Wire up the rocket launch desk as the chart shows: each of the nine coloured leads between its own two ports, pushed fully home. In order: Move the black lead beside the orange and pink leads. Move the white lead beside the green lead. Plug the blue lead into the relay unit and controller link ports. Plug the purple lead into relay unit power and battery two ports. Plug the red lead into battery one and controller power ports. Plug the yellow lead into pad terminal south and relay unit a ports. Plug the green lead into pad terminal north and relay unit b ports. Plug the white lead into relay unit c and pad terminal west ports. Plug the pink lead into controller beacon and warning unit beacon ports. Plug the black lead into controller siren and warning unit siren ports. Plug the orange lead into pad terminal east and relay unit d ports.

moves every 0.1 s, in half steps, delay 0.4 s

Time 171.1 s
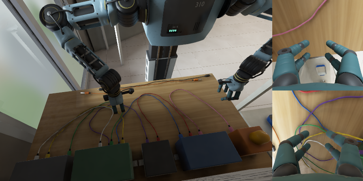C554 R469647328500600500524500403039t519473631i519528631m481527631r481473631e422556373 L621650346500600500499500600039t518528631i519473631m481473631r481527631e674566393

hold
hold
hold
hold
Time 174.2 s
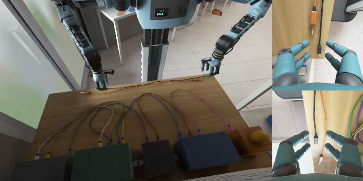C554 R442655372500600500509500400039t519473631i519528631m481527631r481473631e412551422 L615654395500600500480500598039t518528631i519473631m481473631r481527631e665563440

R502412506
R501398508
R502406506
R502428504
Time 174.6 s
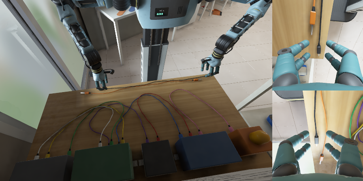C554 R442654372500600500509500400039t519473631i519528631m481527631r481473631e412550423 L615654395500600500480500598039t518528631i519473631m481473631r481527631e665564440

R500460502
hold
R500496502
hold
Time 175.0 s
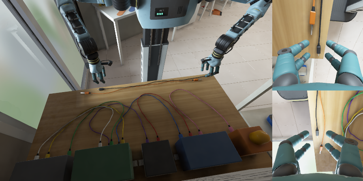C554 R442637373500600499509499400039t519473631i519528631m481527631r481473631e412544432 L615654395500600500480500598039t518528631i519473631m481473631r481527631e665564440

hold
R500524502 L502500504
R500554502 L502500506
R500584502
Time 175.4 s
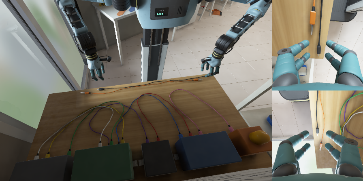C554 R442632373500600500509500400039t519473631i519528631m481527631r481473631e413542434 L615654395500600500480500598039t518528631i519473631m481473631r481527631e665564440

R500598502 L500500504
R500590504 L500500504
R502568504
R502538504 L502500504
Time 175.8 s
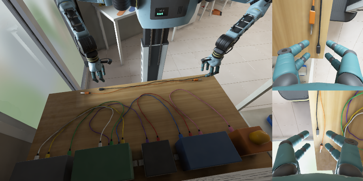C554 R442638373500600500509500400039t519473631i519528631m481527631r481473631e412543432 L615654396500600500480500598039t518528631i519473631m481473631r481527631e665563441

R502514504498498500500
R500502504
hold
hold
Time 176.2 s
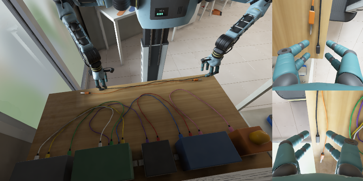C554 R442653373500600501509501400039t519472631i519528631m481527631r481473631e412549423 L615655396500600500480500598039t518528631i519473631m481473631r481527631e665563441

R500514500t500505500i500496501m500495500r500505500 L500512502t500496500i500505500m500505500r500495500
R498528500 L500526502
R498536500t500505500i500496500m500495500r500505500 L500534504t500496500m500505500
R500534500t500505500i500495500m500495500r500505500 L502534502t500496500i500504500m500505500r500495500
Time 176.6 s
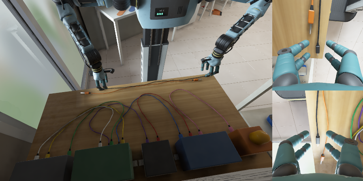C554 R442654373500600500510500401039t519472631i519528631m481527631r481473631e412550423 L615655396500600500480500598039t518528631i519473631m481473631r481527631e665563441

R500530502t500505500i500494500m500495500r500505500 L500532502t500496500i500504500m500505500r500496500
R502526504t500505500m500495500r500505500 L500528502t500496500i500504500m500505500r500496500
R500518504t500505500i500495500m500495500r500505500 L500520504t500496500i500504500m500505500r500496500
R500512502500500502500t500505500i500494500m500495500r500505500 L500512504500498498500t500496500i500504500m500505500r500496500
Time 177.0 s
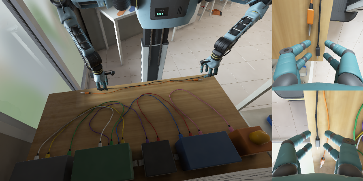C554 R442659373500600500510500401030t519478631i519524631m481522631r481477631e412552420 L615659396500600500480500598030t518524631i519477631m481477631r481523631e665565440

R500506500t500505500i500494500m500495500r500505500 L500506502t500496500i500504500m500505500r500496500
Rt500505500i500495500m500495500r500505500 Lt500496500i500504500m500505500r500496500
Rt500505500i500495500m500495500r500505500 Lt500496500i500504500m500505500r500496500
Rt500505500i500494500m500500499r500501500 Lt500496500i500504500m500505500r500496500
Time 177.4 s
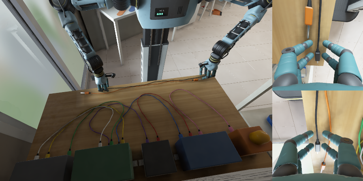C554 R442664373500600500510500401018t519484631i519518631m481517631r481483631e412554418 L615664396500600500480500598021t518519631i519481631m481483631r481518631e664568438

Rt500505500 Lt500496500i500504500m500499500r500501500
Rt500505500i500494500m500500499 Lt500496501i500504501m500499500r500501500
Rt500506500i500494500 Lt500496500i500504500
Rt500506499m500500501r500500499 Lt500495500i500505500
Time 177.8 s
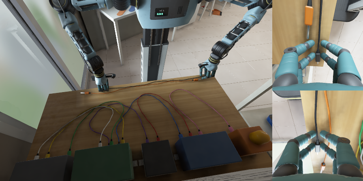C554 R442664373499600500510500400007t519490631i519512631m481513632r481486632e412555417 L615664396501600500479500598012t518514631i519486631m481487631r481515631e664568438

Rt500507499i500493499 Lt500494500i500506500
Rt500503499i500496499m500499500r500502500
Rt500514492i500480489m500482492r500519492 Lt500494500i500506500
Rt500524485i500466477m500468481r500533481 Lt500493499i500507499
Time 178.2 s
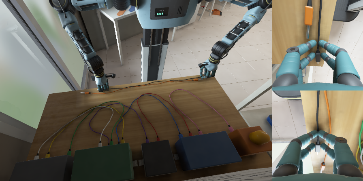C554 R442664373499600500510500400000t519494632i519509632m481515631r481486632e412555417 L615664396501600500479500598003t518509631i519490631m481486631r481516631e664568438

Rt500530479i500458466m500460472r500539472 Li500508499
Ri500459467m500461473 Lt500490495i500514494m500512496r500488496
Rt500528481i500460468 Lt500479488i500529482m500527486r500473487
Lt500471480i500540468m500538474r500462475
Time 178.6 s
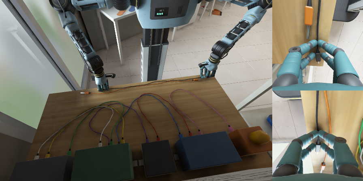C554 R442664373499600500510500400000t519495632i519508632m481514631r481489631e412555417 L615664396501600500479500598000t518506633i519492633m481486631r481516631e664568438

Lt500471480i500542466m500539472r500461473
Lt500471480i500541466
hold
hold
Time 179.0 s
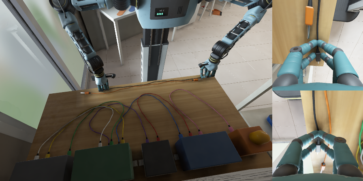C554 R442664373499600500510500400000t519496631i519506631m481513631r481490630e412555417 L615664396501600500479500598000t518504632i519493633m481489631r481513631e664568438

R500476500 L500476500
R501446492 L502448494i500540467
R504414474 L504414474
R507398456 L507400456
R511400437 L509402437
R512414421 L512416421
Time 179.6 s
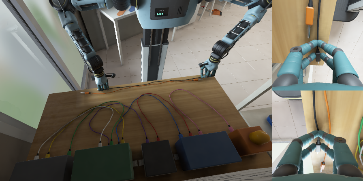C554 R442662372499600500510500400000t519496631i519506631m481513631r481490630e412554418 L615662396501600500479500598000t518504632i519494632m481489631r481513631e664568438

R514436399 L514436399
R517452379500500498500 L517450379500500502500
R521466365 L518464367e480522416
R524474368e534544398 L519476365498502500500e475520412
